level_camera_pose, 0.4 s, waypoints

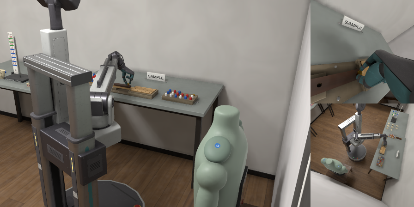R -185 818 2262, -4 100 -2, 92 5 38, 0, tips 15 35 122, 16 63 122, 7 33 70, -8 29 65, -17 31 57. Base. Camera 1673, 1 40 92, 100 -2 0
R454705816496600498592505538000t500500500i500500500m500500500r500500500l500500500 B500500500

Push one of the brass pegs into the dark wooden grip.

R453702815500600500593500537003t500496500i499503501m500502506r500501506l500501505
